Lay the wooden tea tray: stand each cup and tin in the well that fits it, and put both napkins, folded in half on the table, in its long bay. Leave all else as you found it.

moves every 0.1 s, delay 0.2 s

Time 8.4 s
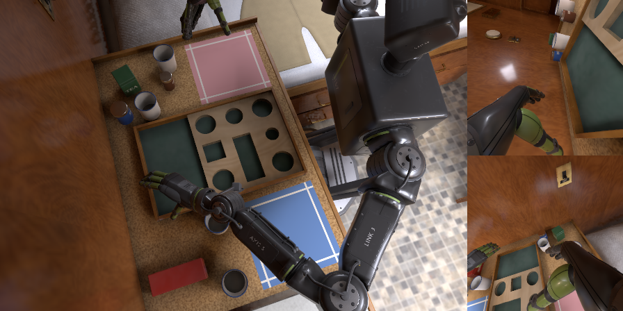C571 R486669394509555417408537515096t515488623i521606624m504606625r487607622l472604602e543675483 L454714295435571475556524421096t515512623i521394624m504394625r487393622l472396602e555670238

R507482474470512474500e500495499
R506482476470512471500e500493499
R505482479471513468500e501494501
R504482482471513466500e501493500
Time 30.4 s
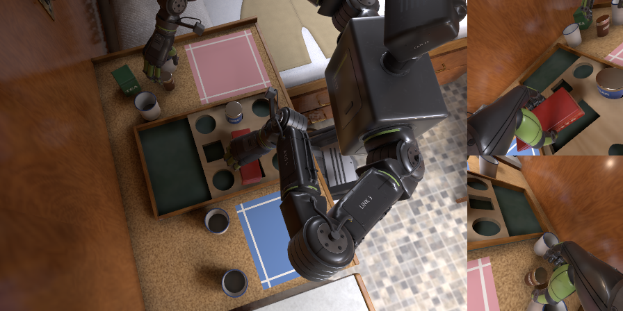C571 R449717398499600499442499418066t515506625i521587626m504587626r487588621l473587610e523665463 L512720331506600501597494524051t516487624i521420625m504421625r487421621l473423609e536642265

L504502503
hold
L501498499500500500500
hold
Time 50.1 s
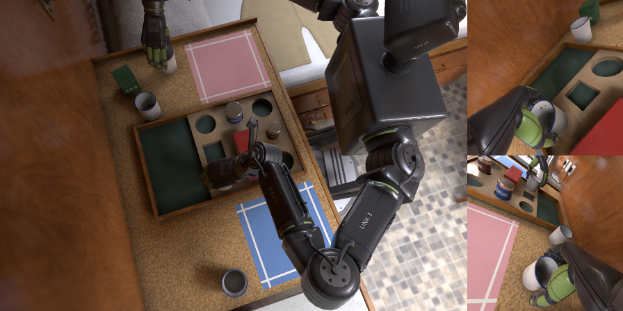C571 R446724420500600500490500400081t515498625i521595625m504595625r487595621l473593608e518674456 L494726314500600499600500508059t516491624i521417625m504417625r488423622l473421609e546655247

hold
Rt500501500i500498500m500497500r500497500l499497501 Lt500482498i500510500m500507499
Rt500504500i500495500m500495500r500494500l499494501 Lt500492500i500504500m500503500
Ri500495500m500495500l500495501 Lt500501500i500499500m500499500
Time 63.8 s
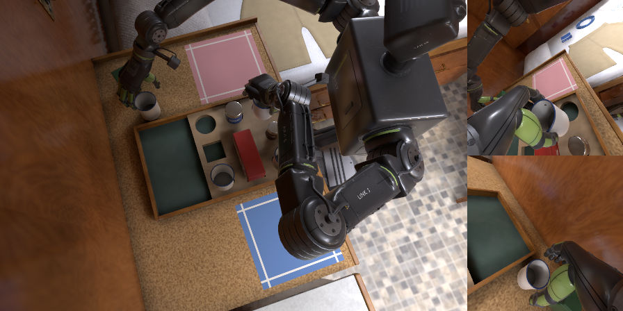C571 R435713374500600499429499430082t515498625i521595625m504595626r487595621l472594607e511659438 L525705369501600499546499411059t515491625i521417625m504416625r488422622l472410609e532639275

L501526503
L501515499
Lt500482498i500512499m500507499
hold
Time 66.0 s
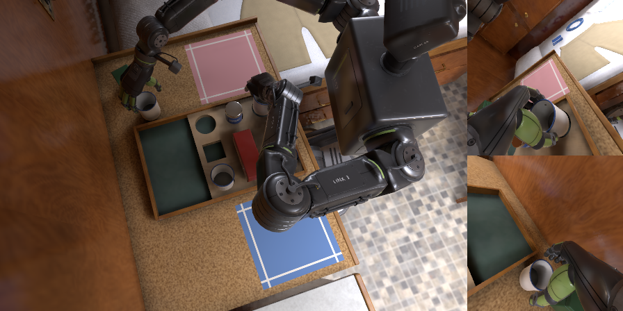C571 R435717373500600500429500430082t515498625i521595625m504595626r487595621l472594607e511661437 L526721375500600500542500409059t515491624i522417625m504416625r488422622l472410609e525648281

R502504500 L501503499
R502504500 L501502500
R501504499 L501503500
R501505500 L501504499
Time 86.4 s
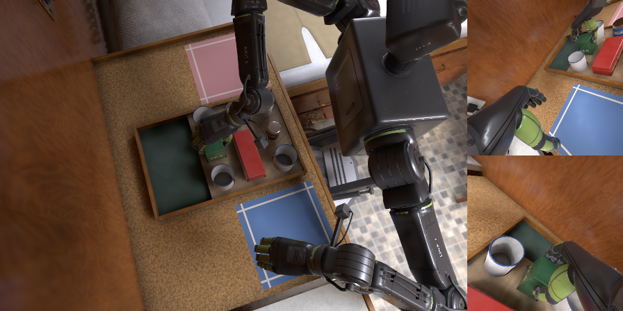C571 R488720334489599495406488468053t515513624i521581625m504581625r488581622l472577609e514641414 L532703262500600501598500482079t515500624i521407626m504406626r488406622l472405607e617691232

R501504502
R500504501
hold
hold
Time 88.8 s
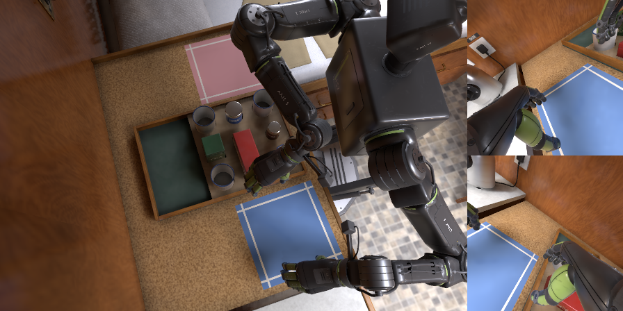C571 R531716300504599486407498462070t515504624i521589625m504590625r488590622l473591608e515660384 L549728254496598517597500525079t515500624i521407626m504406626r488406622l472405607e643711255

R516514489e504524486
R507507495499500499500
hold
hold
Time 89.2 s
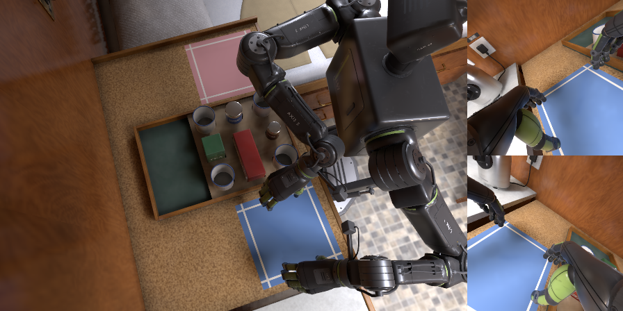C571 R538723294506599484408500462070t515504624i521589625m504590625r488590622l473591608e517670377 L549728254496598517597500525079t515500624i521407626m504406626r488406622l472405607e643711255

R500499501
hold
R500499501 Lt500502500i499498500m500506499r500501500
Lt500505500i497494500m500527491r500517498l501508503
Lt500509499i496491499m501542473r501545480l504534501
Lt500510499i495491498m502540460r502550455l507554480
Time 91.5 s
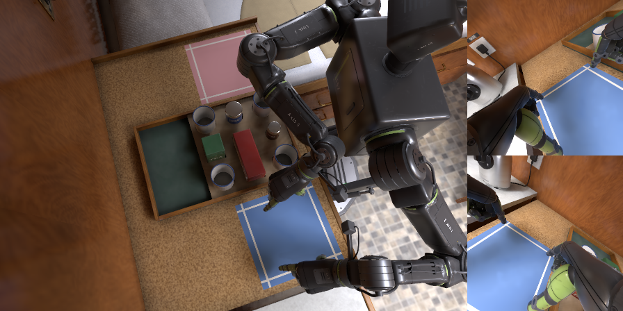C571 R538723295506598484408500462070t515488623i515603624m506544576r490539571l479539564e517670377 L549728254496598517597500525071t515512623i515396624m506457575r490460566l478461560e643711255

hold
Rr500500498l500500498
Rr500500499
hold
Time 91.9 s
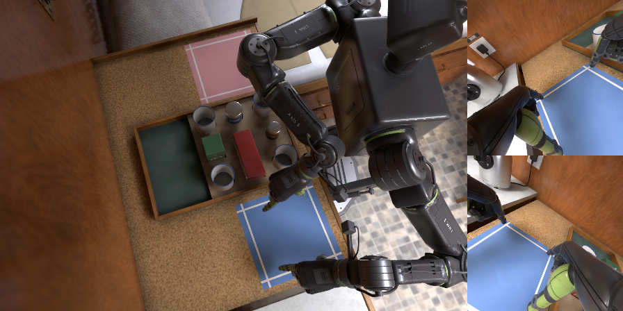C571 R538723295507598484408500462071t515488623i515604624m506543575r490540566l479539560e517670377 L549728254496598517597500525071t515512623i515396624m506457575r490460566l478461560e643711255

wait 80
R500500501t500501500i500499500 L500500501t500498501i499501501
R500503501t500504501i500495501e500508499 L501504502t500491501i499505501
R500507501t500506501i500495501e500513499 L503509503i500504501e508497505
R500511501t500508501i500497500e500514499 L502512503t500494501i500506501e510494504
R500512501500499500500i500501499e500515499 L501512502e508494504
R500511501t500503500e501515500 L500510501e506493503
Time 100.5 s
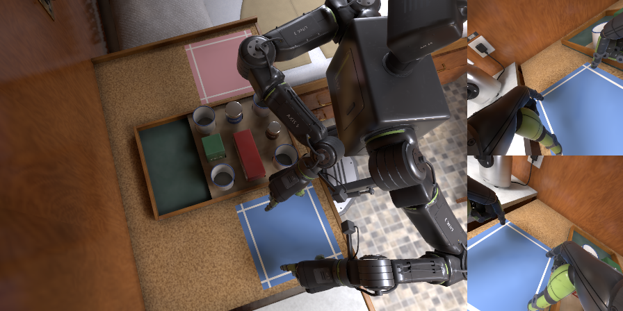C571 R538725294507598484408500462061t515493624i515595627m506543575r490540566l479539560e517674377 L550731255496598517597500525062t515505624i515400625m506457575r490460566l478461560e646710257

R499509501e501515499 L500509501e506493502
R500506501e501514499 L499506501t500501499e504492499
R500503501i500505498e501511499 L500503501t500498501i500505501m500500499r500500499l501500499e503492499
R500501501t500505501i500504499m500500499l500500499 L500501501t500499500i500500499m500500499l501500500e502495499
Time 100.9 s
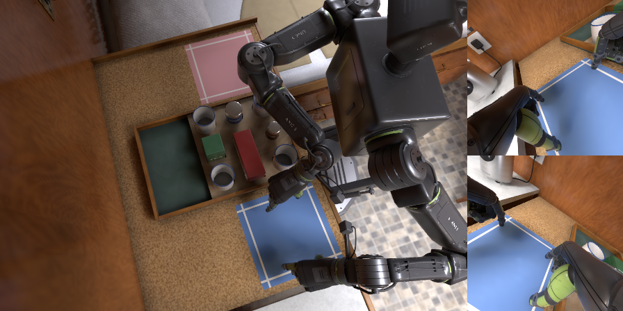C571 R538730295507598484408500461056t515497624i515593627m506543575r490540566l479539560e517681378 L550735255496598517597500525058t515504625i515404626m506457575r490460566l478461560e649707258

Rt500499500i500505498l500501500 Lt500497500i500503500
Rt500499500i500504498 Lt500492501i500506501m500500498r500500498l500500498
Lt500501499i500498500m500500501r500500501l500501500
Rm500500501 Lm500500501r500500501
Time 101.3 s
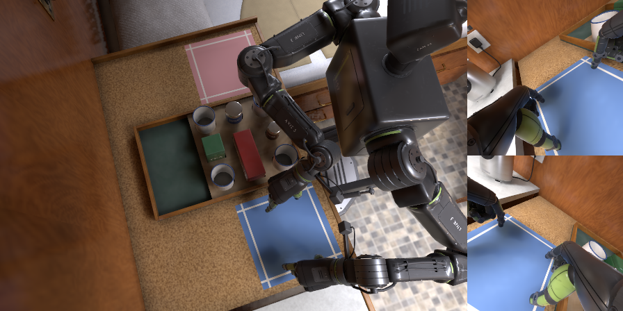C571 R538731295507598484408500461055t515499625i516594627m506543574r490540566l479539559e517682378 L550736255496598517597500525054t515501625i515407626m506457574r490460566l479461559e649706257

Ri499504498 Ll500500501
Rl500499500 L499499501
Rt500503501i500504499 Li500499500
Rt500511501i500497500m501500497r500501498l500500498
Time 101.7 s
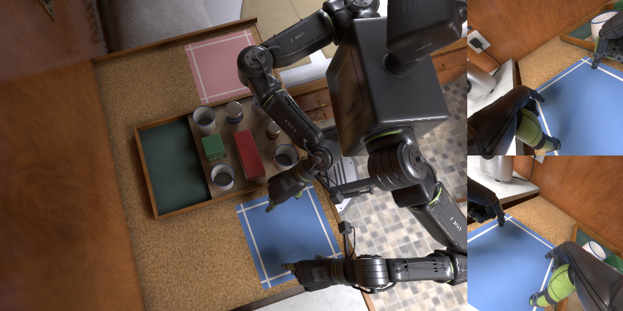C571 R538731295507598484408500461056t515498625i515594627m506543575r490540566l479539560e517682378 L550736255496598517597500525057t515503624i515404625m506457574r490460566l479461559e649706257

Rt501518501i501489502r500500497l501500497 L499499501
Rt500517500i500488501m500500497r500500497
Ri500492500m500500497r500500497l501501497
Rt499484499i499515497m500500503r500500503l500500502
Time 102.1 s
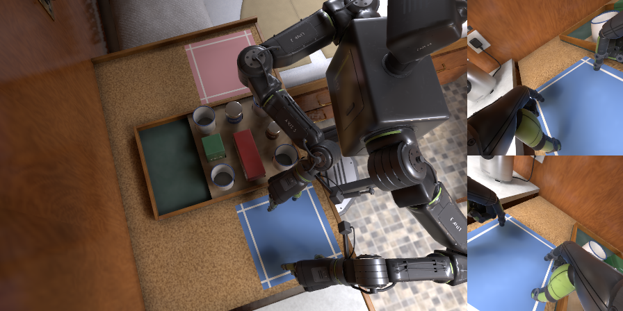C571 R538731295507598484408500461034t516514626i516583629m506543572r490540563l479539557e517682378 L550736255496598517597500525058t515503624i515404626m506457574r490460566l478461559e649706257

Ri500518497l500500503
Rt500504499i499497498m500500502r500500502l500499502
Rt500503499i499501498m500500501r500500501l500500501
Rt500494499i500509497
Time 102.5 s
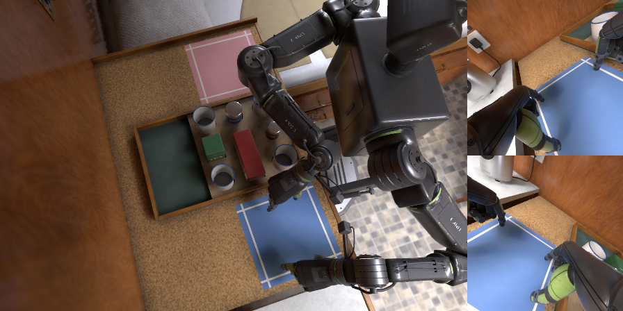C571 R538731295507598484408500461047t515503625i515588628m506543574r490540566l479539559e517682378 L550736255496598517597500525058t515503624i515404626m506457574r490460566l478461559e649706257

R500502501i500514498 L500502501
R500506501500501500500 L500506501
R500509500 L500508501
R499508500 L500507501
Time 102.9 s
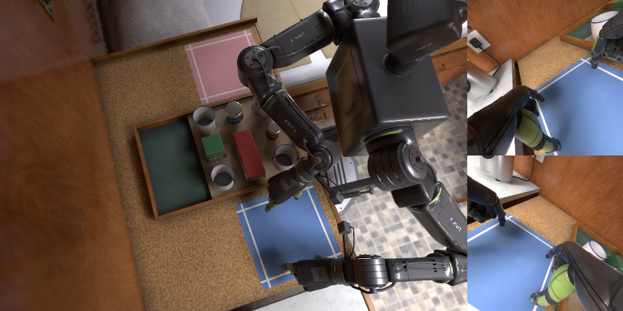C571 R538732295507598484408500461056t515498624i515596626m506543574r490540566l479539559e517683378 L550738255496598517597500525058t515503624i515404626m506457574r490460566l478461559e649706257

R499506501 L500505502
R500503501 L500504502
R500502501 L500503502
R500502500
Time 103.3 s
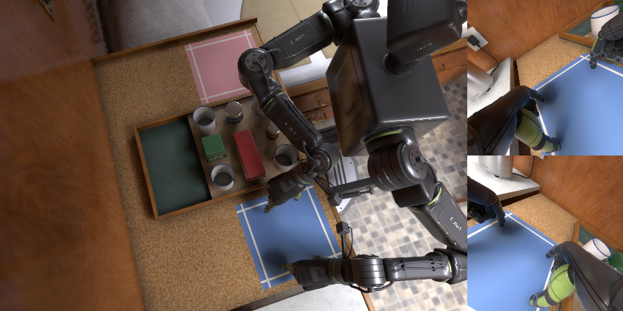C571 R538735294506598484408500462057t515497624i515596626m506543574r490540566l479539559e517684378 L550740255495598517597500525058t514503624i515404626m506457574r490460566l478461559e650706258

R500502500 L500502501500500499500
R500502500
R499502500 Lt501500501
R499502501 L500501501t501500501
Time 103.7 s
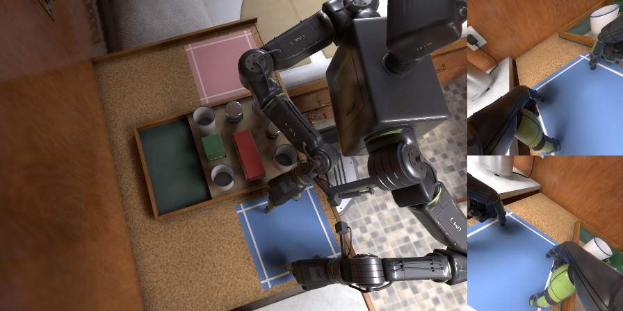C571 R539736294507598484408500462057t515497624i515596626m506543574r490540566l479539559e518685377 L550740255497599517597499525058t514503624i515404626m506457574r490460566l478461559e649705257

R500502501 L500501501500500499500
R500503500 L500502501
R500502500 Lt501496501i500505501m500500499r500500499
R500502501 Lt500491501i500509501m500500497r500500497l501500497
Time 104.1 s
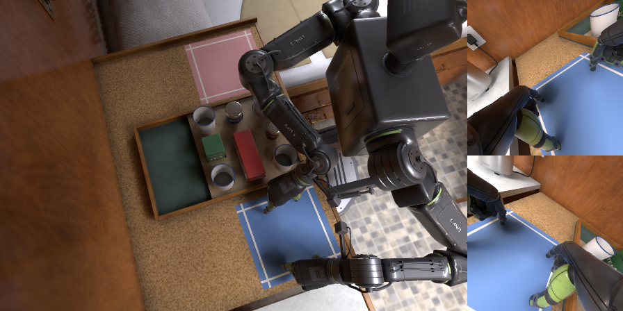C571 R539738294506598484408500462057t515497624i515596626m506543574r490540566l479539559e518686377 L550740255498599517597498525057t515503625i515404626m506457574r490460566l478461559e649705257

R500502501 Li500510501
Lt500491501m500500497r500500497
Lm500500497r500500497l501500498
Ri501500500 Lt501494500i501505501m500500497l501500498
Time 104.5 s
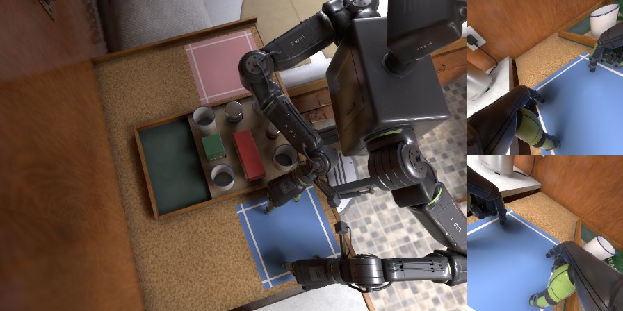C571 R539738294506598484408500462057t515498624i515596625m506543574r490540566l479539559e518686377 L550740255497599517597498525053t514500625i515407626m506456571r490460563l479461557e649705257

Rt501500500 Lt501496500i501504500m500500497r500500497l500500498
Lt500497500i500502500m500500497l500500498
R500502500 L500502501t500498500m500499498r500499498l500499499
L500501501m501500500r500498500
Lt500499500i500501500m500500502r500499501l500500501
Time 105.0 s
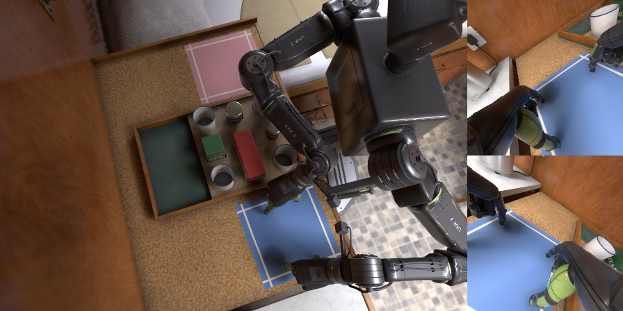C571 R539738294506598484408500462057t515497624i515596625m506543574r490540566l479539559e518686377 L550740255497599517597498525053t515500625i515407626m506456566r490460559l479460554e649705257

Rt501500500 Lm500500503r500500502l500500502
L500502501m500500503r500500503l500501503
Li500501500m500500503r500500503
Lt501500500i500501500
Li500501500m500500502l500500501
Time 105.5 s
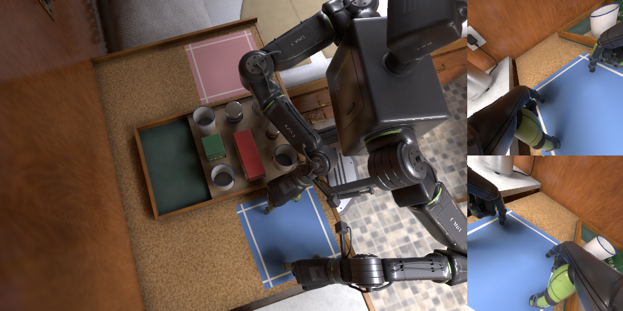C571 R539738294506598484408500462057t515497624i515596625m506543574r490540566l479539559e518686377 L550740255497599517597498525054t515500625i515407625m506456570r490459562l478461556e649705257

Lr500500501
Ll501500501
Rt501500501 Lm500500501
Lr500501501
Rt501505500i500495500 Lt500496500i500504500
Rt501503500e501507501 L500502501t500491501i500509501m500500498r500500498l500500499e502494499
Ri500495500 Lt501489501i501511501m500500497l500500497e501492498
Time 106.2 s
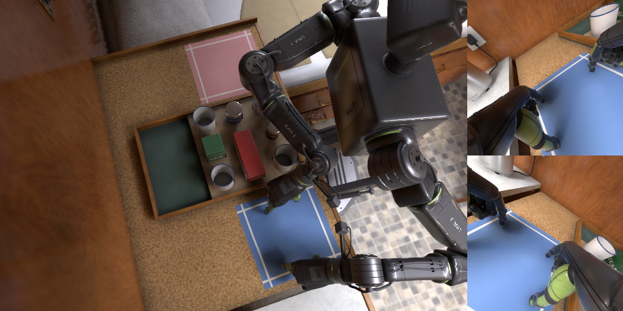C571 R539738294507598484408500462057t514497625i515596625m506543574r490540566l479539559e518686377 L550740255497599517597498525054t515500625i515407625m506456573r490460565l479461558e649705257

Rt501505500i500493500 Lt501488501m500500497r500500497
Lm500500497r500500497l501499498
Rt501505500i500493500 Li500508500m500500497l501499498
Rt500507500i500492500 Lt500491500i500508500m500500497r499500497l500499498
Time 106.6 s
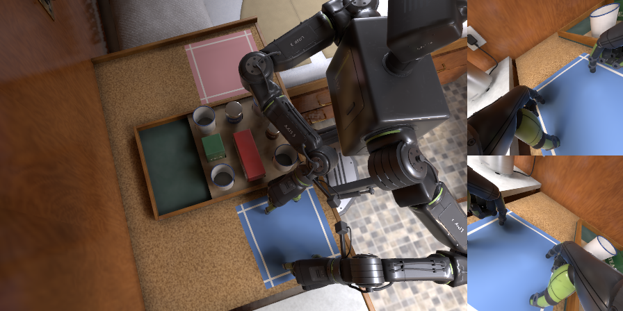C571 R539738294507598484408500462054t514499624i515593625m506543574r490540566l479539559e518688377 L550740255497599517597498525048t515497625i516411626m506456570r491460562l479461555e649703256

Ri500492501 Lt500491500m500500497l500500498
Rt500507501i500492501 Lt500490500i500508500m500500497r500499497l500500498
Rt500507501i500492501 Lt500490500i500508500m500500497l500499498
R499503501500500499500t500507500i500494500 Li500508500m500499498r500499498
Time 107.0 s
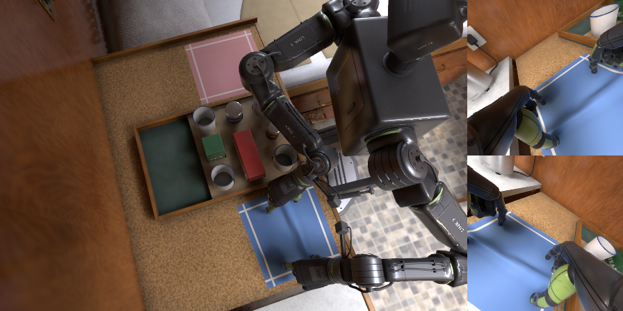C571 R539738294506598484408500462049t515502624i515589625m506543574r490540566l479539559e518688377 L550740255497599517597498525045t515495625i515413626m506456566r490460559l479460553e649703256

Rt500505500i500499500 Lt500490500i500508500r499499499
Rt500505500 Li500508499m500499499l500499499
Rt500506500 Lt501490499r500499499
Ri500499500 Lt501489499i501508499r500498499
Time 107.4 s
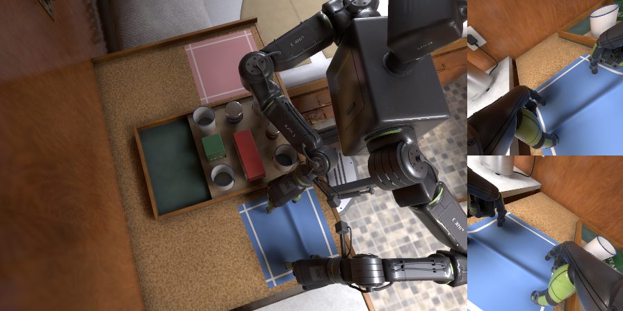C571 R539738294507598483408500462046t515504624i515588625m506543574r490540566l479539559e518688377 L550740255497599517597498525042t515493625i515416626m506455563r490458557l478459551e649703256

Lt501487499i501507500
Rt501506500 Lt500488499i500508500
Lt500488499i500509499
Lt500490499i500510499
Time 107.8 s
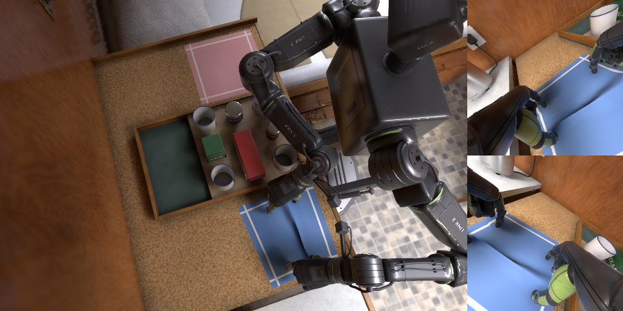C571 R539738294507598483408500462046t514505624i515589625m506543574r490540566l479539559e518688377 L550740255498599517597498525033t516487624i516422625m506455563r490457556l478458551e649703256

Rt501504501i501495501 Lt500491499i501510499
Rt501509501i501490501m500500498r500500498l500500498 Lt500490499i501507499
Rt501512500i501487500m500500497r500500497l501500497 Lt500490499i500505499
Rm500500497 Lt500490499i500504500
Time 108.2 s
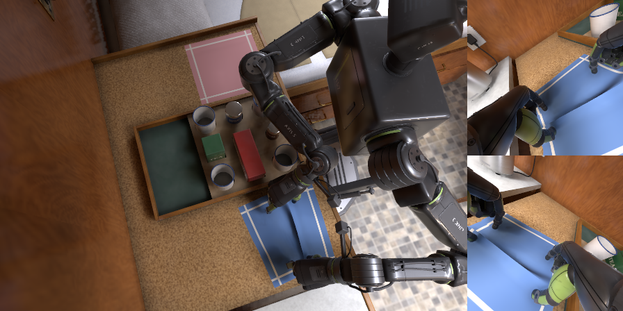C571 R539738294507598483408500462044t515507624i515589625m506543574r490540566l479539559e518688377 L551740255498599517597498525022t516480624i516432624m506455563r490457556l478458551e649703256

Rm500500497r500500497l501501497 Lt500489499i500503500
Rt500511499i500490499m500500497r500500497 Li500503500
Rt500511499m500500497r500500497l500500498 Lt500487498i500503499
Rt500511499i500490499m500500497r500500497l500500498 Li500503499
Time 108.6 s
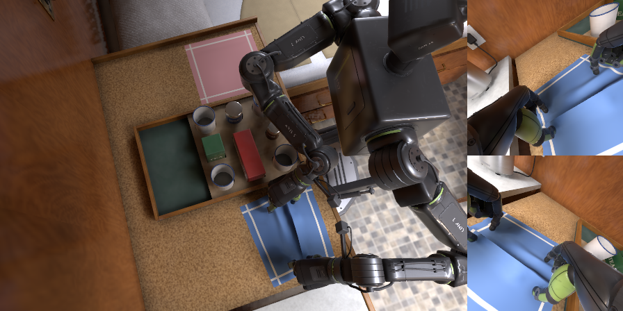C571 R539738294507598483408500462035t515512624i515582625m507543570r490540562l479540556e518688377 L551740255498599517597497525018t516479624i516437624m506455563r490457556l478458551e649703256

R498500500t500511499i501491499m500500497l500500498 L498500500500500500500t500487498
Rt500511499i501492500m500500497r500501497l500501498 Li500502500
Rt501509499i501493500m500500497l500501498 Lt500494499i500502500
Rt500506499i500494499 L500499502i500503500
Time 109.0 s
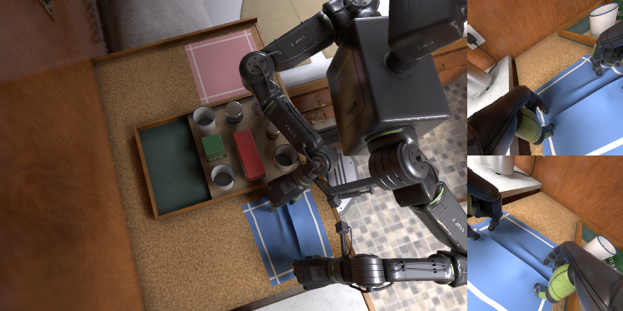C571 R539738293507598484408501462020t515522623i516571624m507543566r491540559l479540553e518688377 L551740255499598517597497525006t516468623i516440623m506455562r490457556l478458551e649702255

Rt500506499i500494499m500501498r499501499l500501499 Lt500496500i500503500
Rt500505499i500495499 Lt500496500i500503500
Rt500502500i500498500m500501499r499501499 Lt500496499i500504499
Rt500498501i500502501m500501501r500501500 Lt499500502i499498502m500501512r500503510l501503509
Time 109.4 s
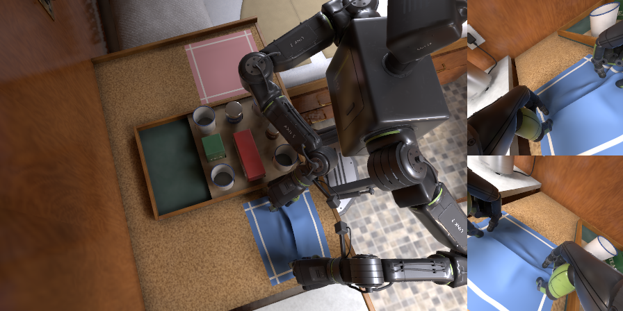C571 R539738293507598484408500462008t516530622i516564623m507544563r490541557l478541551e518688377 L550740255498598517597497525001t516464623i516443623m506455562r490457556l478458551e649703256

Ri500502501m500500502r500501502l500499502 Lt499501502
Rt500499501m500500503 Lt499501502i499499502
R500500501m500499503r500500502l501499502 L500501501t499498501i500503501
R500502501t500501500i500499500r500499502l501500502e502508500 L500502501t499497500i500504500e501494498
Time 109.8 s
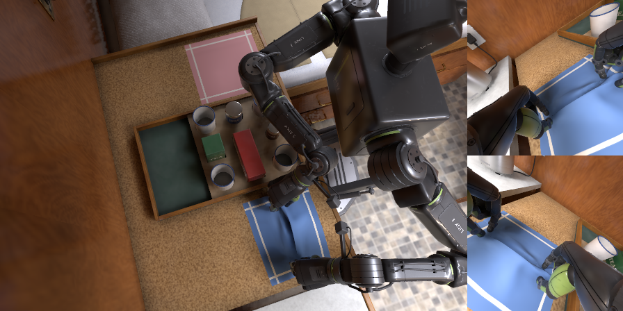C571 R539738293507598484408500462009t516530623i516564624m507545564r490542558l478541552e518688377 L550740255498599517597497525000t515462624i516442625m507456573r490460565l479461558e650702256

Rt500501500e502509500 L500503501t500496500i501505500e501493498
Rt500502500i500498500 Lt500495500i501507499
Rt500503500i500497500r500500499l500500499 Lt500494500
Rt500504499i500496499m500501499r500501498 Lt499498499i501507498
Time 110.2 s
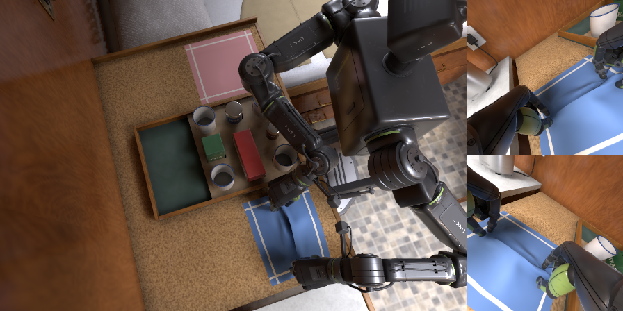C571 R539738294507598484408500462008t516530623i516564624m507544567r490541560l479541554e518690377 L550740255498599517597498525000t515461625i516444626m506456574r490460566l479461559e650701255

R499503500t500506499i500493499m500501498l500501498 L499504501t500498499i501504499
Rt500506498i500492498m500501497r500501498l500501498 Lt500493497i501506498m500500499
Rr500501498 Lt501488496i502510496m500500497r500500497l500500498
Rt500503499i501493498 Lt501487496i502511496l501500497
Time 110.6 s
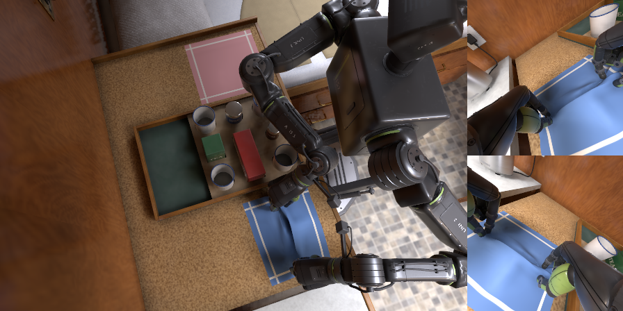C571 R538738293506598483407500462003t516535623i516562624m507544565r490542558l478541553e519690377 L551740255498599517597498525000t515460625i517448626m506456574r490460566l479461559e650701255

Rm500500499l500500499 Lm500500497r500500497
R501502501i501495499r500500499 Lm500500497r500500497l501499497
Lm500500497r500500497
Rt500501500 Lm500500497r500500497l500500498
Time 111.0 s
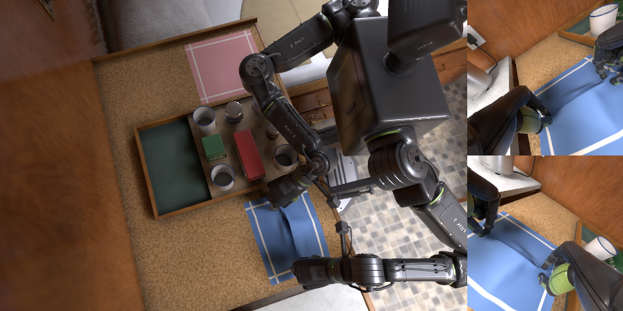C571 R538738293506598483407500462000t516538621i516559623m507545563r490543557l478542551e519690377 L551740255498599517597497525000t515459625i518449626m506456571r490460562l479461557e650701255

Ri500496499 Li501510496m500500497r500499497l500500498
Rt500501500 Lm500500497l500500498
Rt500501500i500495499 Lm500500497r500499497l500499498
Rt500501500i501495499 Lm500500497l500499498
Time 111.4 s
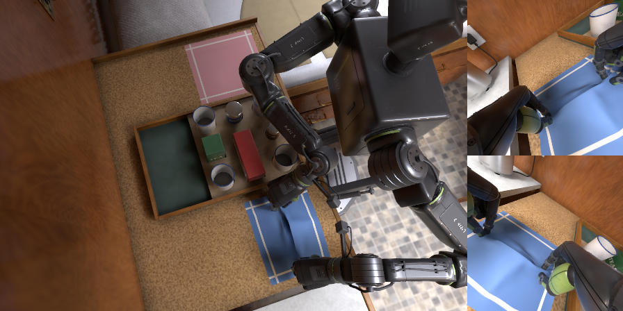C571 R538738293506598483407500462000t516539621i516558624m507545563r490543556l478542551e519690377 L551740255498599517597497525000t515459625i517449625m506456567r490459559l479460554e650701255

Lm500499498r500499498
R501502501t500501500 Lm500499498l500499499
Lr499498499
Rt500501500i500496499
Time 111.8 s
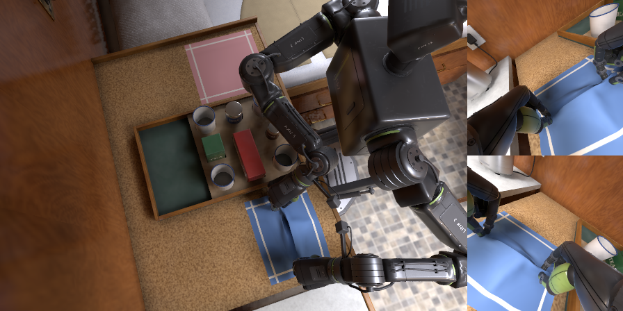C571 R539738293506598483407500462000t516541622i516557624m507545563r490543556l478542551e519690377 L551740255498599517597497525000t515459625i517449625m506455562r490457556l478459551e650701255

Rt500501500
Ri501495499
Rt500501500i501495499
Rt500501500
Rt500502500
Ri501495499
Ri501494498
Rt500503499
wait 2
L499502501501500500500
Rt500508497i501489496e501505500 L499496500504499502500t501492497i501506498m500500501r500501501l500500501e504493501
Rt501511496i502486495 L499488500508498504500t500507500i499491501m500501505r500500503l500500503e507487501
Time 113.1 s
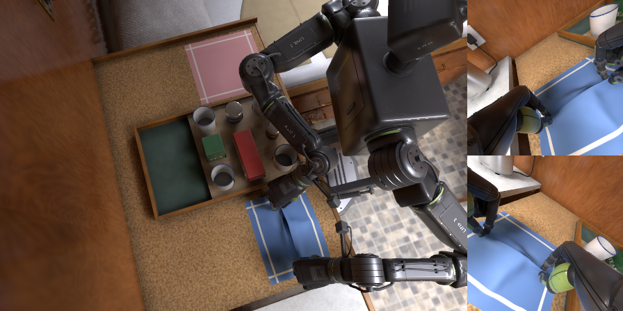C571 R538738293506598483407500462000t516542622i517556624m507545563r490543556l478542551e519690377 L551740255498598518597497525000t515459625i517449625m507455562r489457556l478458551e650700255

R501501501e502507500 L499483505509498504500t501518500i498475501m500500508r500502505l501502507e506483499
L497482511507499503500t501523500i498472500m500501510r500502508l501502504e505484497
R501496501500499499500i503485494 L495485515504499502500t500521500i499481499m500502505l500501502e500489496
R501491501t501512495e501503500 L495489515m500501504r500501505l500500502
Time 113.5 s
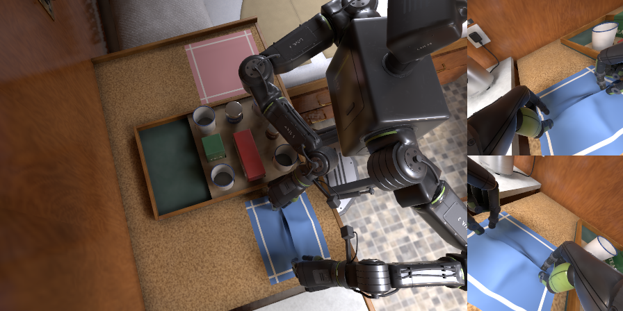C571 R538738293507598484407500462000t516542622i516556624m507545563r490543556l478542551e519692378 L550734257493596528596500527017t516474625i515428627m507456570r490459561l478460556e652694255

R500487501500499500500t501509497i502488496 L497493510r500500502
R500487501500498500500t500504499i500493498 Li500499500
R500488501t499502499i499495498 Ll501500501
R499489501500499500500t499504499i500495498
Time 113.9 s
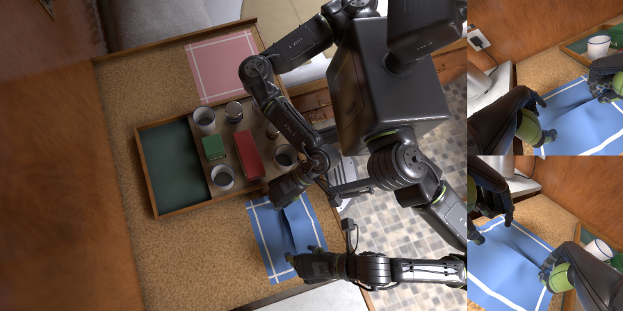C571 R539734293507598484408500460000t516541623i517555625m507545563r490543556l478542551e519692378 L549731261492595529596500528032t515486625i515421625m507457574r490460566l478460558e651693254

R499493500t500504499
Ll500501501
R500499501
hold
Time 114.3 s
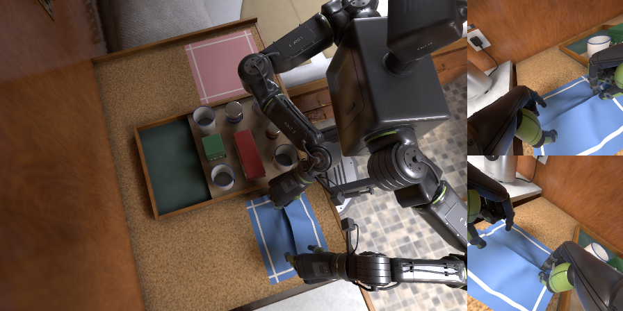C571 R539731293507598484409500459000t516541623i516555624m507545563r490543556l478542551e518690378 L549731261492595529596500528033t515486625i515421626m507457574r490460566l479461559e651693254

hold
hold
hold
hold
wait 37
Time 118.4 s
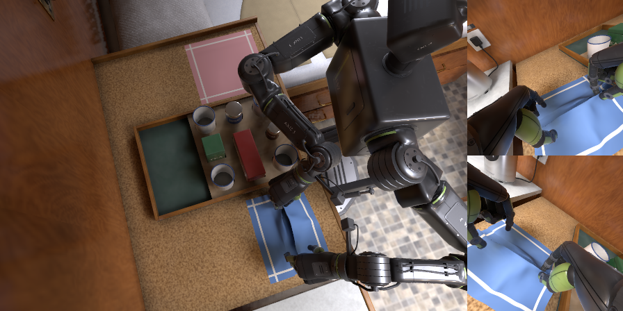C571 R539731293508598484409500459000t516541623i516555624m507545563r490543556l478542551e518690378 L549731261492595529596500528033t515486625i515421626m507457574r490460566l478461560e651693254

hold
hold
hold
hold
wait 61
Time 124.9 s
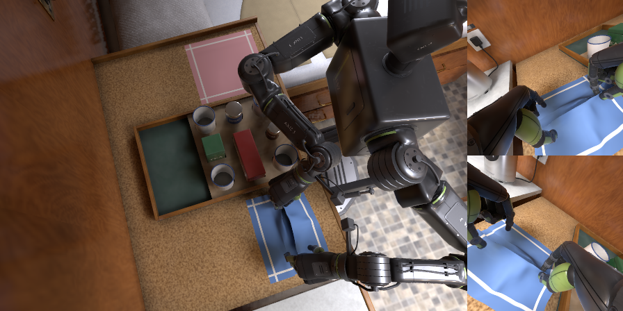C571 R539731293508598484409500459000t516541623i516555624m507545563r490543556l478542551e518690378 L549731261492595529596500528033t515486625i515421626m507457574r490460566l478461560e651693254

hold
hold
hold
hold
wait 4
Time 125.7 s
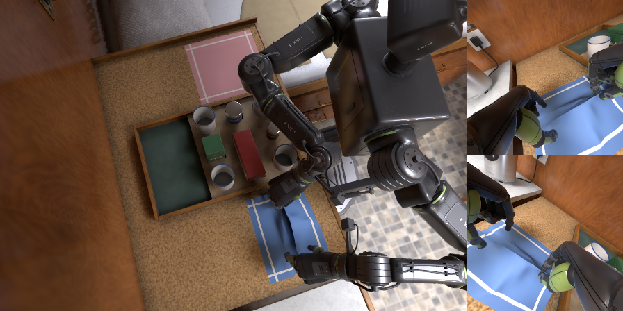C571 R539731293508598484409500459000t516541623i516555624m507545563r490543556l478542551e518690378 L549731261492595529596500528033t515486625i515421626m507457574r490460566l478461560e651693254

hold
hold
hold
hold
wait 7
